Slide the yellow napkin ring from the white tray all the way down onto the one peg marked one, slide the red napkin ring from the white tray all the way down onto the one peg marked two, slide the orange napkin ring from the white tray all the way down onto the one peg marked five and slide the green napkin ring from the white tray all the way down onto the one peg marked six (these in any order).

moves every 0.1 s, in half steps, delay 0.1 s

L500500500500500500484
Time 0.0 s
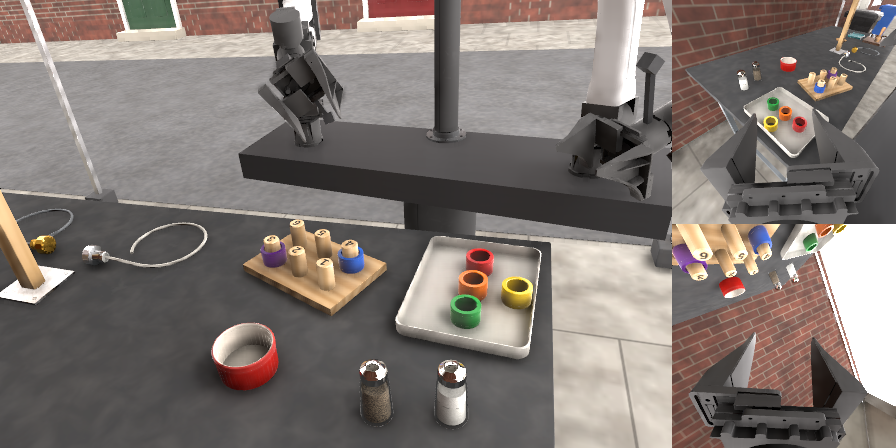C531 R485586465516535408589454498075 L581588423411532468460480589075

R487500499500506500500 L494502496490506495500
R468500495500514500500 L487504490475516491500
R440500495500524500500 L477506481455530483500
R414498495500534500500 L471508475438540479500
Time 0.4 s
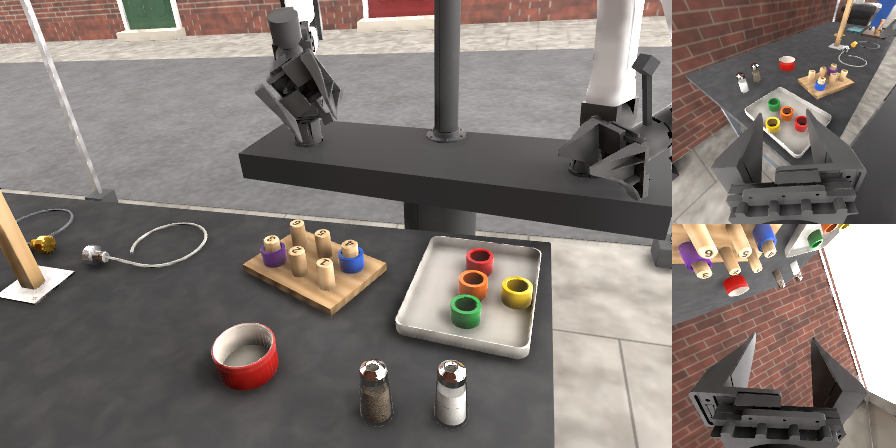C531 R480585464509535407589454492075 L579588422410533471467493594059

R399498499500542500500 L465510471428546475500
R393500506500544500500 L461512472425550473500
R396500513500542500500 L460510475423550474500
R395500522500542500500 L462512479423550474500
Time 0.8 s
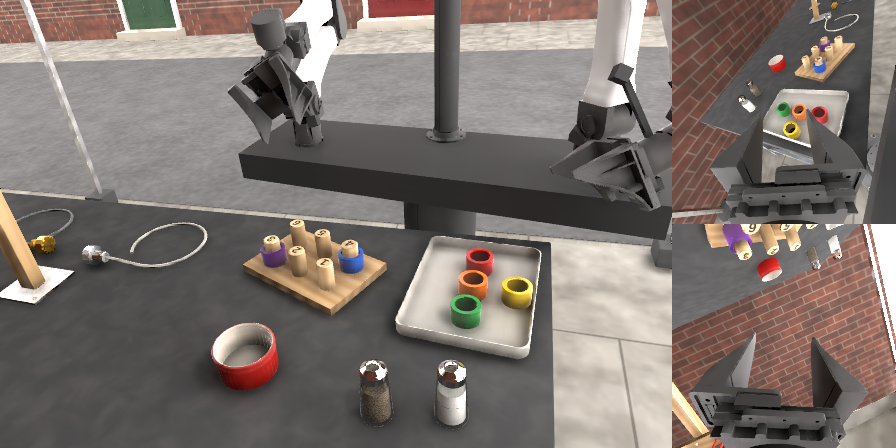C531 R462586465484535408583455469075 L573591418409537482497537593059

R398500529500542500500 L466516483425550473500
R398500536499544498500 L466518485424550472500
R411500537499540498500 L468518489424550472500
R430498534499532498500 L465518492424550472500
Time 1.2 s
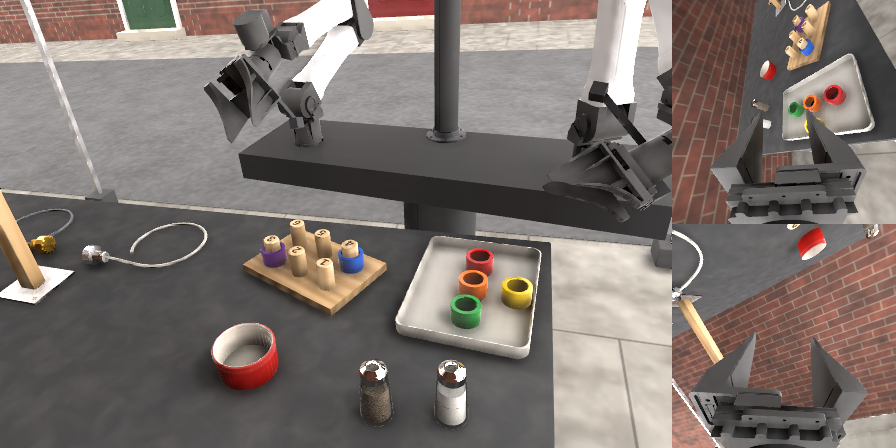C531 R444586471460536416572455447075 L567594416412546491530571563059

R457498523499518498500 L466518496424550472500
R480498510 L466518496423552472500
L470520499423552472500
R499496498498500501500 L470522501421552473500
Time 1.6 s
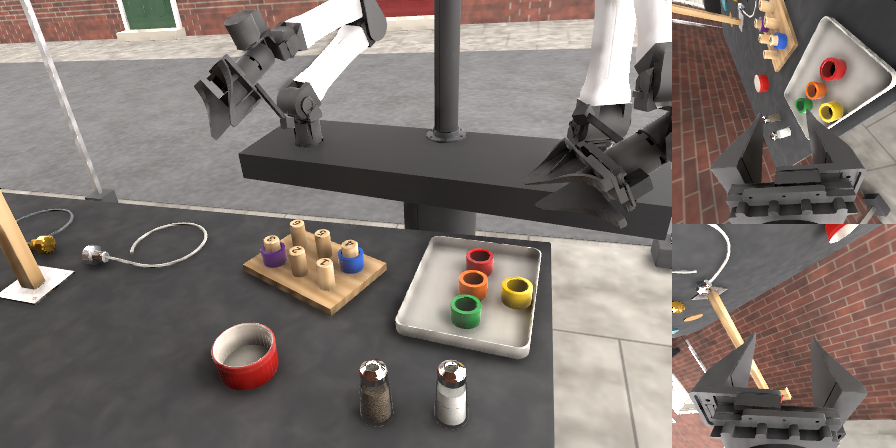C531 R439586474453536420566454441075 L562597416418557494555582515059

L472522505423550472500
L472522506421550473500
L473524513423550472500
L473526519424550472500
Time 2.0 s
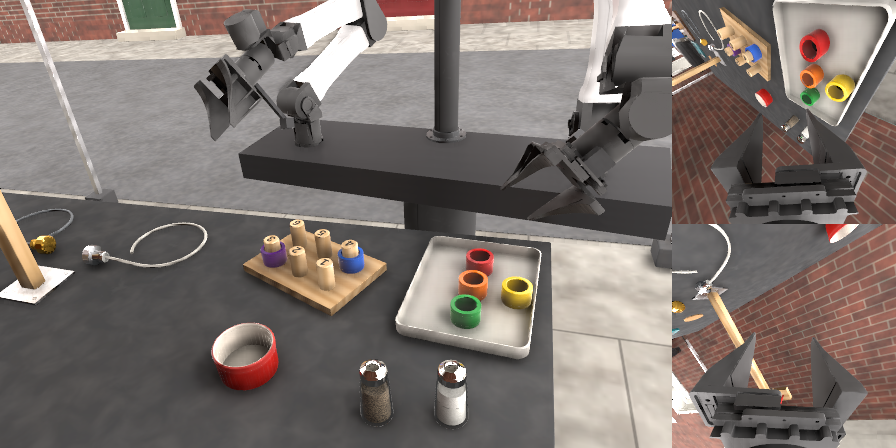C531 R439586474453536419566454441075 L557601417425566489564566461059

L475530523424550472500
L475534525423550472500
L478548526425548473500
L480564527430546474500
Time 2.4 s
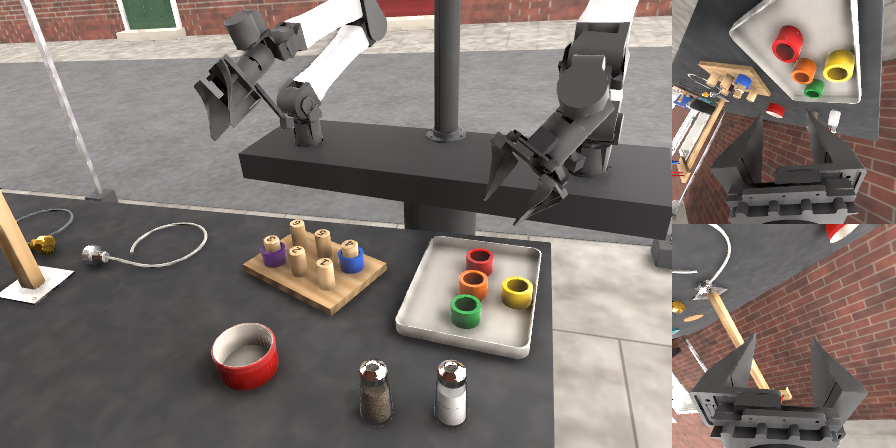C531 R439586474453536419566454441075 L553607421432570480554529421059

L485574523444536479500
L491568514463524487500
L494552507
hold
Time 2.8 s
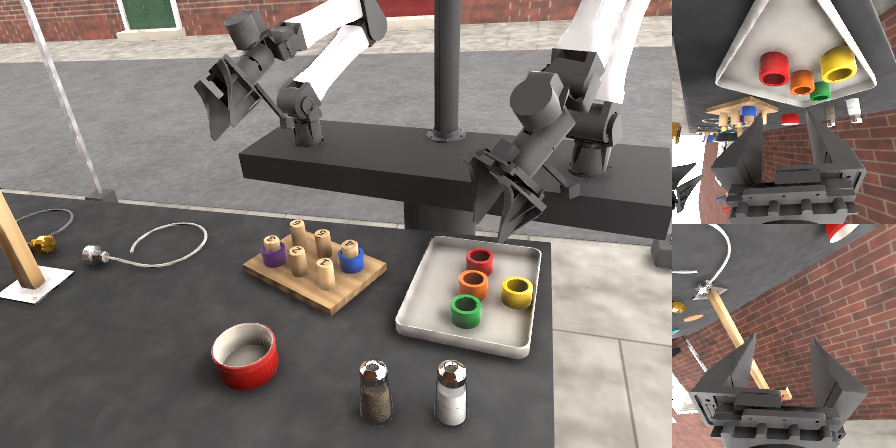C531 R439586474453536419566454441075 L550618424435571472542503409059

L499514503
hold
hold
L498518505499504498500
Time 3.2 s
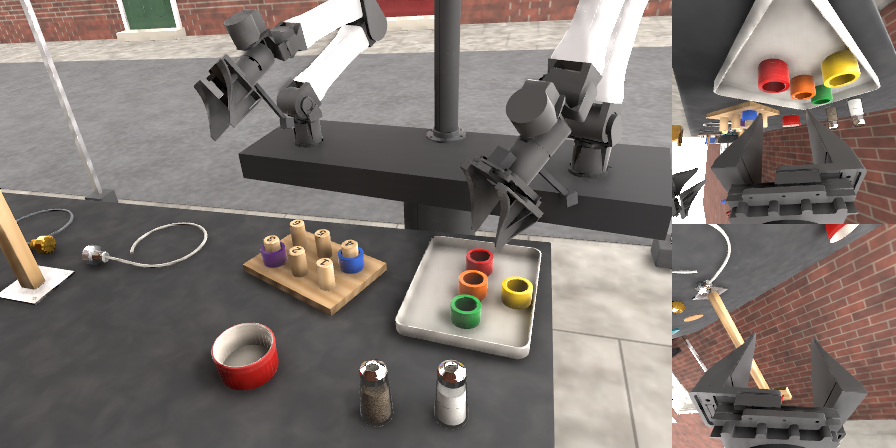C531 R439586474453536419566454441075 L550619424434570472541502409059

L492538512499506496500
L488554513500506496500
L485560510499506498500
L486558503
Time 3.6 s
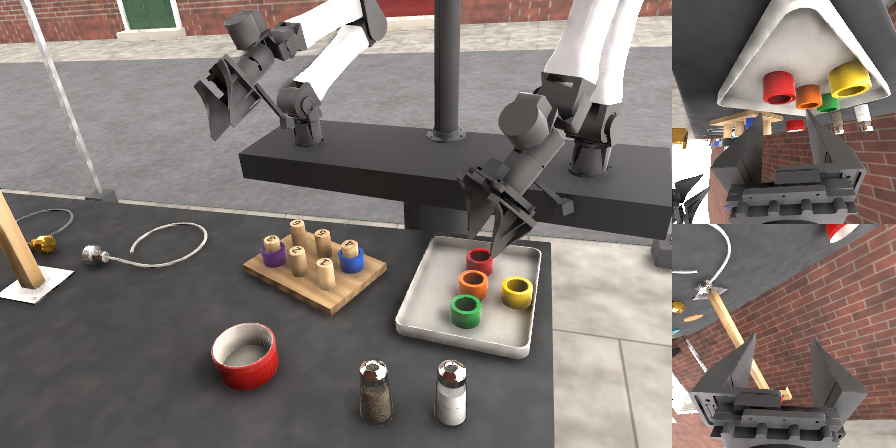C531 R439586474453536419566454441075 L548627425435571474538502408059

L490554502
L494540502
L498524501
hold
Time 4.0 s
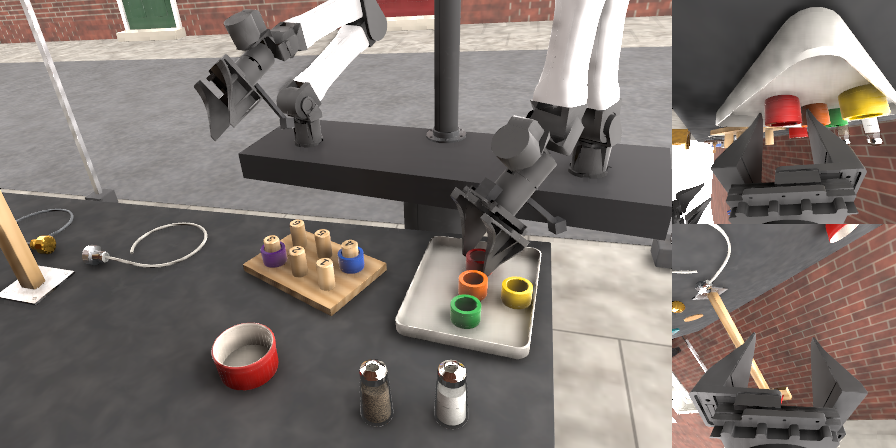C531 R439586474453536419566454441075 L547634425434571474537501407059

L501506502502500499475
hold
hold
hold
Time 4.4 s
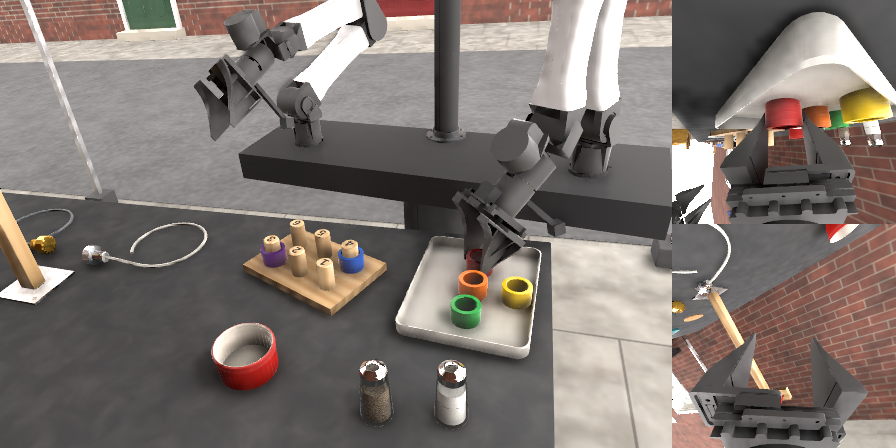C531 R439586474453536419566454441075 L547634425434571474537501407044

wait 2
L501482502
L503460501
L500424500500500500500
L494398500
L487382499
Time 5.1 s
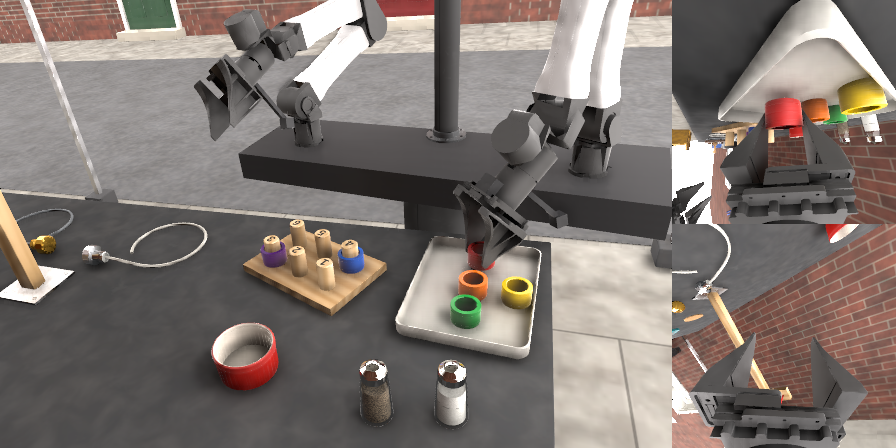C531 R439586474453536419566454441075 L547627426435572475537502407044

L473384502
L442410506500498500500
L410440505500494500500
L382468505499494503500
